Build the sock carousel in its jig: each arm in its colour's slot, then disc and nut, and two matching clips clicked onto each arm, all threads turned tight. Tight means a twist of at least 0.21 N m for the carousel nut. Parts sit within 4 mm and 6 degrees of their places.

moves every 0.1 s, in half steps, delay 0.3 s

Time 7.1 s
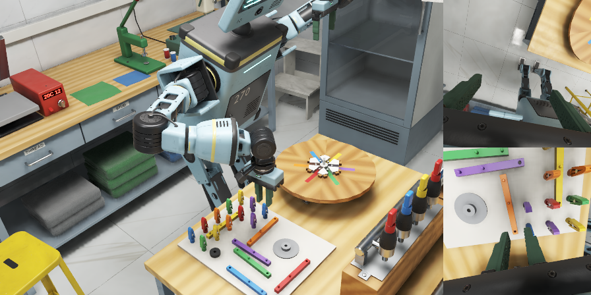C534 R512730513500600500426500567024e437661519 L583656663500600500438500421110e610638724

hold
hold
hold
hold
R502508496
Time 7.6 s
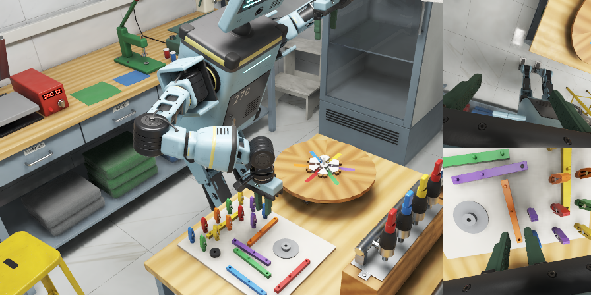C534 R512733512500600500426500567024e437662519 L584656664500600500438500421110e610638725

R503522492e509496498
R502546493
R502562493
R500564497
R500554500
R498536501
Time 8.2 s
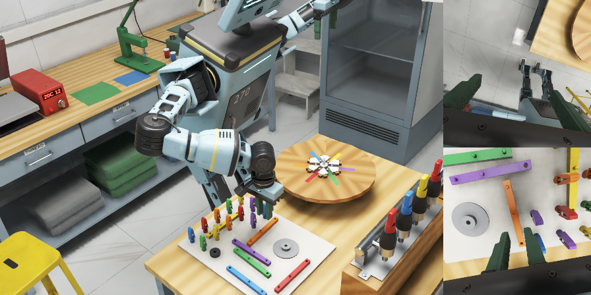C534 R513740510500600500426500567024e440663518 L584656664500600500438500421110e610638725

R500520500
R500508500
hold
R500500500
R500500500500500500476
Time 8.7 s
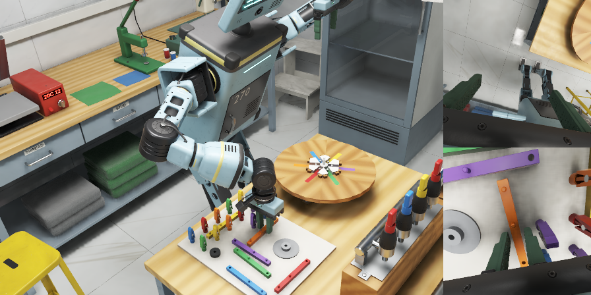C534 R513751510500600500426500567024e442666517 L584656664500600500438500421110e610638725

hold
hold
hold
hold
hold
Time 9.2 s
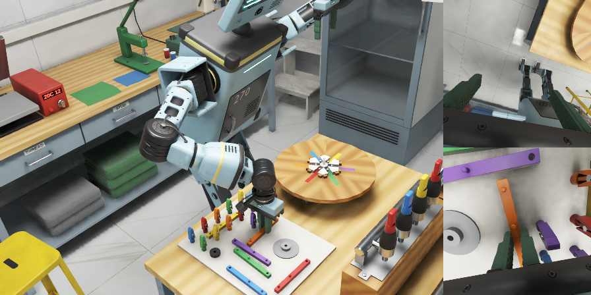C534 R513751510500600500426500567013e442666517 L584656664500600500438500421110e610638725

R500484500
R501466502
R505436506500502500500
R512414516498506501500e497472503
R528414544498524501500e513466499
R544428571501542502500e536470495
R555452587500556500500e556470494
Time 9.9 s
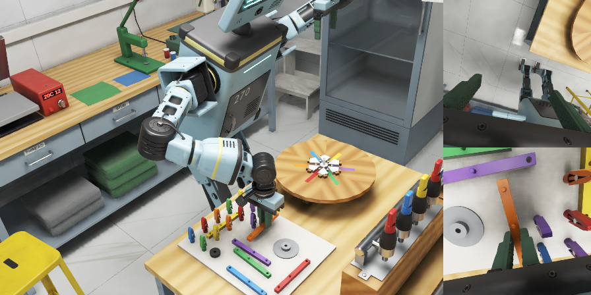C534 R513741511500600500427500568013e440662518 L584656664500600500438500421110e610638725

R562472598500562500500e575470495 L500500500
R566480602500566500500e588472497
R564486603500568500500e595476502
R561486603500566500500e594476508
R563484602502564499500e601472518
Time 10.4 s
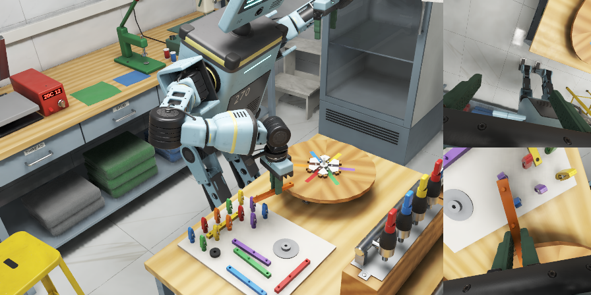C534 R527726533500600499465501594013e457654517 L584656664501600500438500421110e610638725

R558492593502552499500e598480523
R549496580500538500500e586486525
R532508552500522500500e560496519
R518514527
R505510509
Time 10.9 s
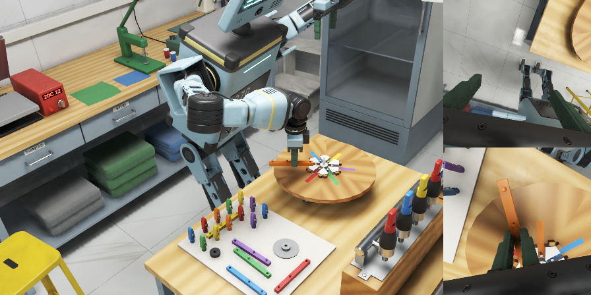C534 R544723560500600500519500598013e483648522 L584656664500600500438500421110e610638725

hold
hold
hold
R502508499
R504518499500502500500
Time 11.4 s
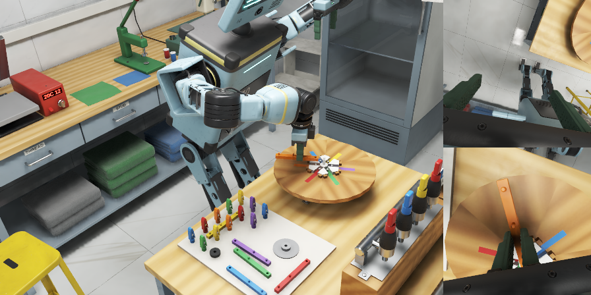C534 R547725565500600500525500597013e487648523 L584656664500600500438500421110e610638725

R504520499
R502516499
R499514498
R499514498
R500514500
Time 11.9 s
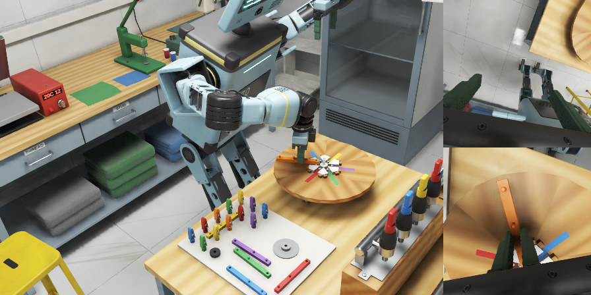C534 R548728565500600500526500596013e488651523 L584656664500600500438500421110e610638725

R500512500
hold
hold
hold
R500502500499500498511
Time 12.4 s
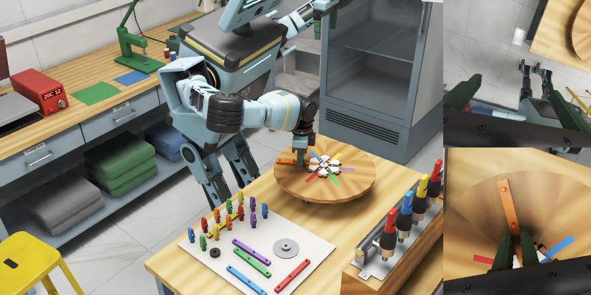C534 R548731565499600500526500596013e489652523 L584656664500600500438500421110e610638725

hold
hold
hold
R502492499
R502478499
R497460497
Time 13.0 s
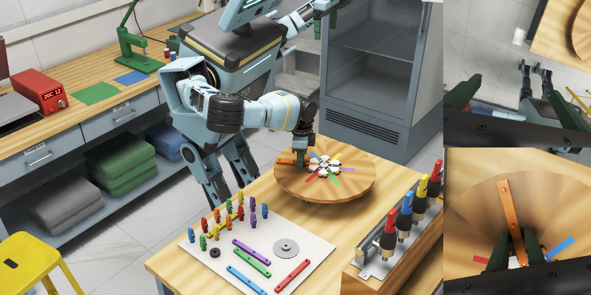C534 R548732565499600500526501596024e489652523 L584656664500600500438500421110e610638725

R490448495
R472452480500506500500
R443470459500520500500e422486481
R419492441500544500500e395496478
R407506433500574500500e378512479
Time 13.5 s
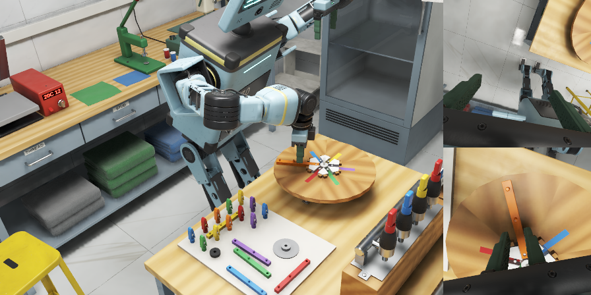C534 R546722564500600499527501596024e483648522 L584656664500600500438500421110e610638725

R402512431500594500500e372524487
R402516431498600501500e368532496
R404516430498600501500e375540509
R403516428498600501500e370546518
R403516428498600501500
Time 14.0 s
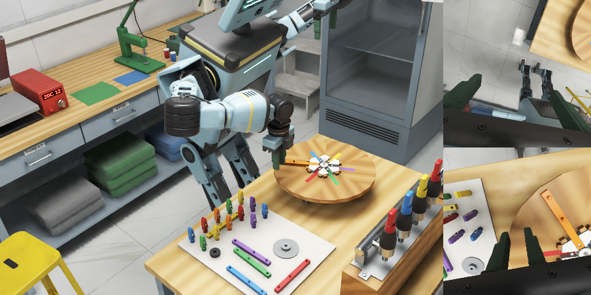C534 R523722547501600500578500563024e450652518 L584656664500600500438500421110e610638725

R402516431500600500500
R404516430498598501500
R403516428498596501500
R411518435498580501500
R423518443500550503500
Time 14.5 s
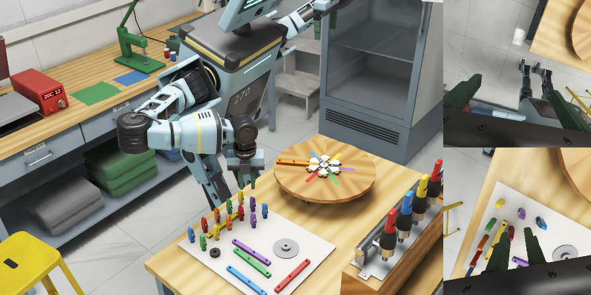C534 R496726528501600500596499473024e416668528 L584656664500600500438500421110e610638725

R446520460500524503500e468528531
R473522478
R493518492
R499508498
R500502500
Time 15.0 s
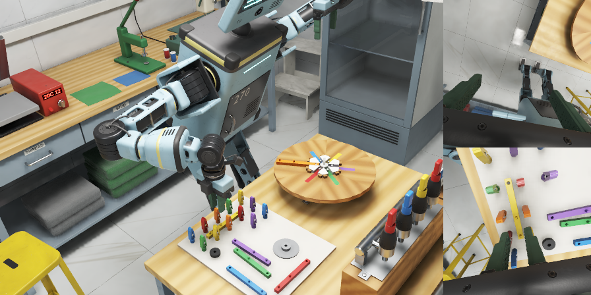C534 R476732514500600500570500428024e403677538 L584656664500600500438500421110e610639725

hold
hold
R500510500
R500524500
R500546500
R502562499499502498500e506484492
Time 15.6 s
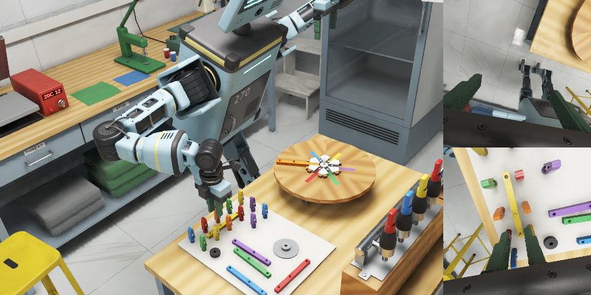C534 R476734513500600500570500429024e403677538 L584656664500600500438500421110e610638725

R500564500e509480489
R500554500e511486488
R501536502e511492491
R500520500
R500508500
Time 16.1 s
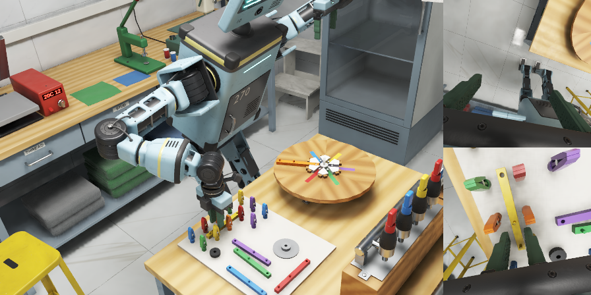C534 R476748513500600500569500428024e405674536 L584656664500600500438500421110e610638725

hold
hold
R500498500500500500476
hold
hold
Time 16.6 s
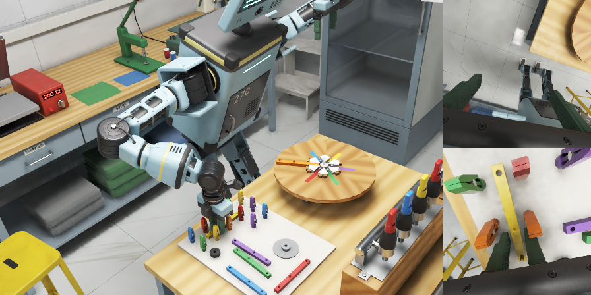C534 R476752513500600499569499428024e406673535 L584656664500600500438500421110e610638725

hold
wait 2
R500486500
R502466499
R502434499
R501406502
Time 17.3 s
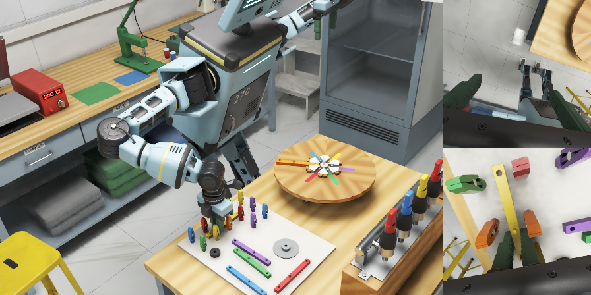C534 R476751513500600499569500428013e405673536 L584656664500600500438500421110e610638725

R507392505
R518390511501498502500
R548408527501490502500
R576436545501476502500
R594466556500450500500
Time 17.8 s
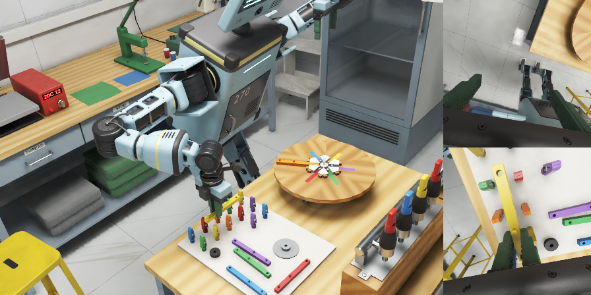C534 R477729514501600499570499428013e404672537 L584656664500600500438500421110e610638725

R601488560502424499500
R604498563502408499500e603458447
R602498565502400499500
R604496563500398500500
R604500563502398499500
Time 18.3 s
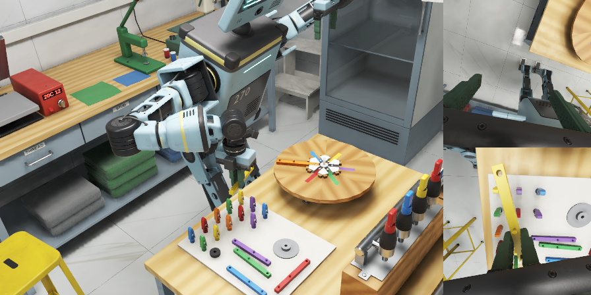C534 R500716528500600500594500467013e426663523 L584656664500600500438500421110e610638725

R602500562502398499500e626474486
R602498562502398499500e628474497
R604498563502398499500
R606500564502398499500
R605500562502398499500
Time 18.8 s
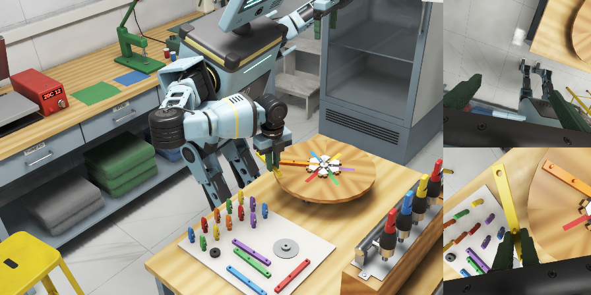C534 R528716545500600499580501559013e461654517 L584656664500600500438500421110e610638725

R602498562502398499500e614498533
R602498562502398499500e613498544
R602498562500398497500
R605498562500404497500
R602500559500418500500
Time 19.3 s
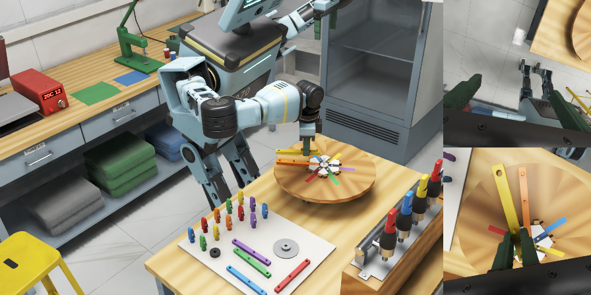C534 R557716562499600500496500600013e494654525 L584656664500600500438500421110e610638725

R590504554500446500500
R571508541500472497500
R542514524
R517518507
R504514499
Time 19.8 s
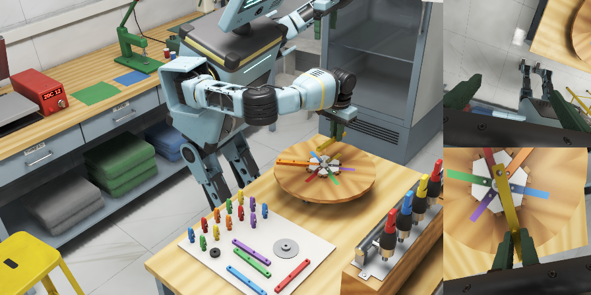C534 R583716579499600500431500573013e519657541 L584656664500600500438500421110e610638725

R502504499500500500500
hold
hold
R499516498
R497534497
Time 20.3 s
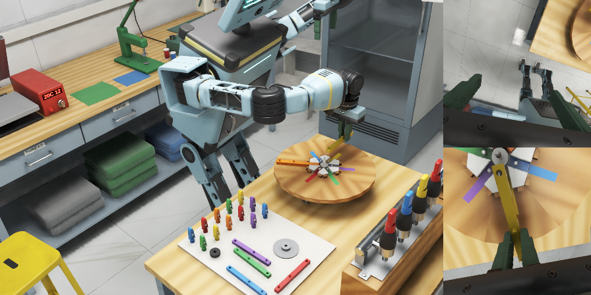C534 R587719581500600500429500571013e521659543 L584656664500600500438500421110e610638725

R497544500
R499544498
R500534500
R500522500
R500516500
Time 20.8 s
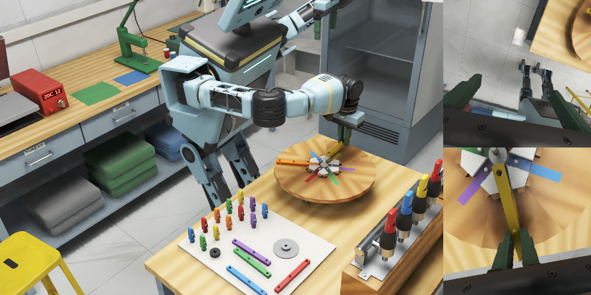C534 R587726581500600500429500571013e521664543 L584656664500600500438500421110e610638725

R500514500
R500508500
hold
hold
R500502500498500501511
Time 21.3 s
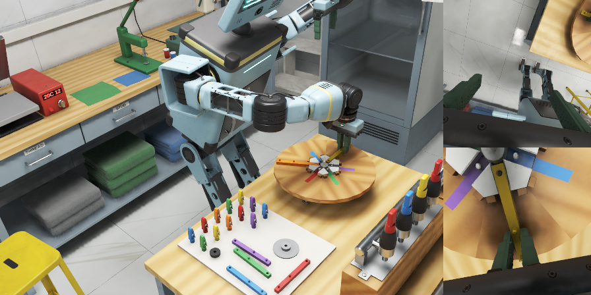C534 R587731581500600500429500571013e521666543 L584656664500600500438500421110e610638725

hold
hold
hold
R498492501
R500476500
R496454493e492468494
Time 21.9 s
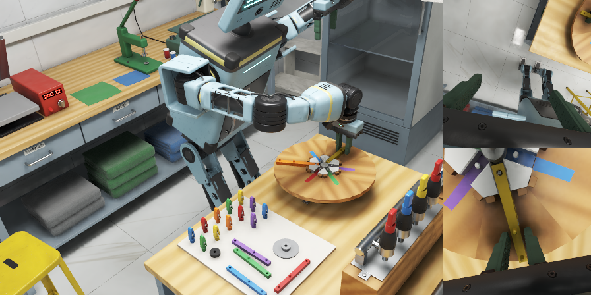C534 R587732581500600499429500571024e521666543 L584656664500600500438500421110e610638725

R487434482500502500500
R469436461500508500495
R448460434500516500500
R432486413501526502500
R425504406501538502500
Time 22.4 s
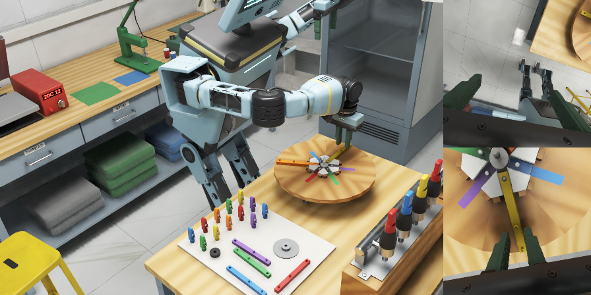C534 R585720578500600499430501572023e517658539 L584656664500600500438500421110e610638725

R424516404500546500500
R424518404500550500500e407502451
R425518406500550500500
R425516406498550501500
R424518404498548501500
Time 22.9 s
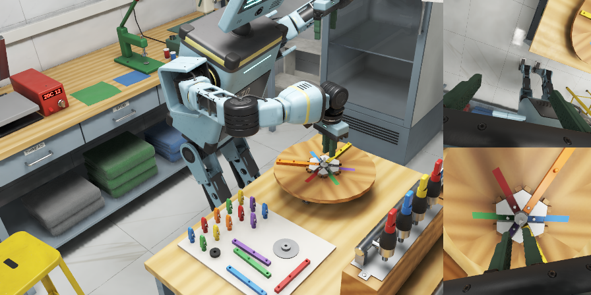C534 R566719554501600500457500590019e492658523 L584656664500600500438500421110e610638725

R424518404500548500500
R424518404500550500500e412508487
R427518405498548501500
R426518403498548501500
R425518406501548502500
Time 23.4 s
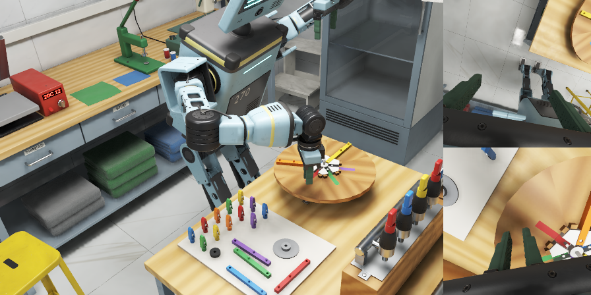C534 R545724528501600500504500600019e466661516 L584656664500600500438500421110e610638725

R425516406500550500500
R424518404498550501500
R424518404498548501500e453504507
R427518405500544500500
R431524409500536500500
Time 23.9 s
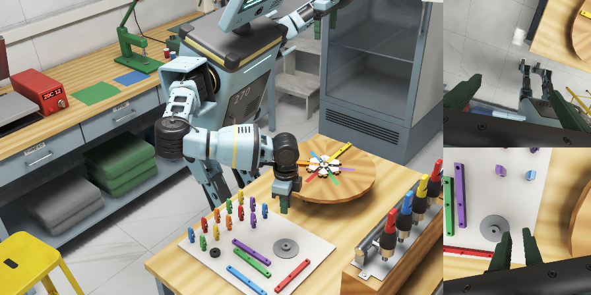C534 R524729501500600500549500587019e447665516 L584656664500600500438500421110e610638725

R434538419498524501500
R454540442497514500500
R478538472
R495528491
hold
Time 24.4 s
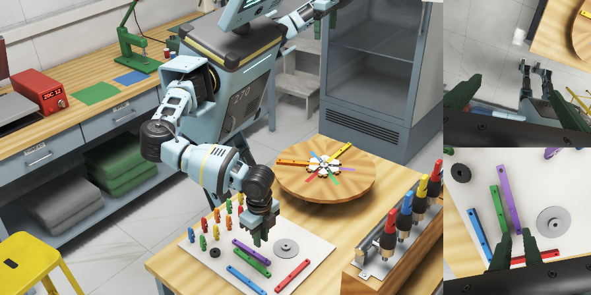C534 R504737477500600500575500566019e441668518 L584656664500600500438500421110e610638725

hold
hold
R498510501
R498524501
R498538501501498502500
